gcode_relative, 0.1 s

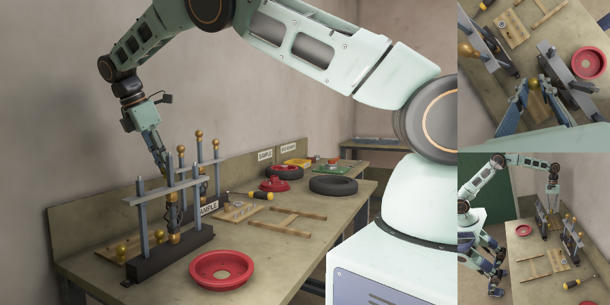R 634 57 214, -6 -37 -93, -99 15 1, 25. Base. Camera -63 459 369, 73 -67 -15, -68 -74 -3

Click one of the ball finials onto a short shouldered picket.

G91 G1 X-10.5 Y-11.2 Z17.1 A0.0 B0.0 C0.0 S0.0
